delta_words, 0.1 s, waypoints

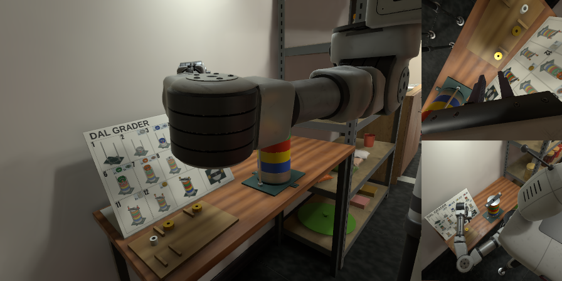R -47 243 608, 0 100 0, -100 0 -4, 28. Base. Camera 407, -3 30 95, 100 9 0

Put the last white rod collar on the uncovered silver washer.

R left 35 down 20 near 34 tipaway 0 B500500500
